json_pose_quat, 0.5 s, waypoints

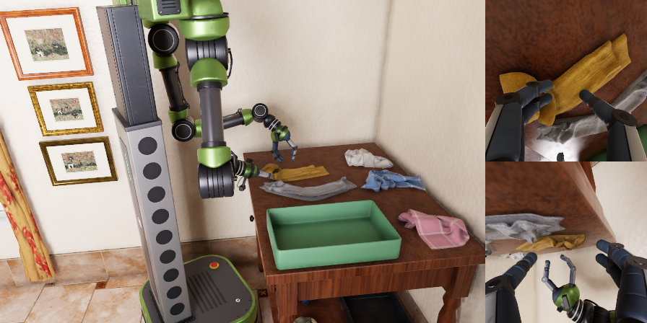R 327 -63 823, 69 45 -56, -55 84 0, 90, tips 0 -54 145, 12 53 147, -12 53 147. L 503 -3 830, 14 -21 -97, 54 -80 26, 40, tips 0 29 146, 12 -28 147, -12 -28 147. Base. Camera -327 -1252 1542, 39 81 -43, 89 -46 -5
{"right": {"position": [0.327, -0.063, 0.823], "rotation": [0.451, -0.253, 0.846, 0.133], "gripper": 0.090, "thumb": [0.000, -0.054, 0.145], "index": [0.012, 0.053, 0.147], "middle": [-0.012, 0.053, 0.147]}, "left": {"position": [0.503, -0.003, 0.830], "rotation": [0.124, 0.949, 0.288, 0.039], "gripper": 0.040, "thumb": [0.000, 0.029, 0.146], "index": [0.012, -0.028, 0.147], "middle": [-0.012, -0.028, 0.147]}, "base": [0.000, 0.000, 0.000]}

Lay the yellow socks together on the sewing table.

{"right": {"index": [0.012, 0.054, 0.147]}, "left": {"position": [0.418, 0.046, 0.820], "rotation": [0.123, 0.949, 0.286, 0.037], "gripper": 0.038, "thumb": [0.000, 0.028, 0.146], "index": [0.012, -0.027, 0.147], "middle": [-0.012, -0.027, 0.147]}}
